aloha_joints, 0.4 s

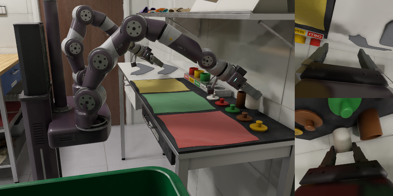R joints 20 21 14 85 6 5 -7, 637 -393 932, 78 -27 -57, 33 95 0, 51. L joints 13 -18 28 117 -11 -3 10, 483 281 934, 80 17 -58, -21 98 0, 94. Torso joints 480. Base. Camera 1 -1149 1208, 27 91 -31, 96 -29 0
[0.222, -0.308, 0.497, 2.050, -0.186, -0.055, 0.181, 1.00, 0.344, 0.359, 0.240, 1.489, 0.104, 0.082, -0.114, 0.54, 0.480, 0.000, 0.000, 0.000]

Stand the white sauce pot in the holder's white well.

[0.222, -0.307, 0.499, 2.048, -0.184, -0.054, 0.180, 1.00, 0.316, 0.118, 0.308, 1.699, 0.137, 0.046, -0.146, 0.48, 0.480, 0.000, 0.000, 0.000]
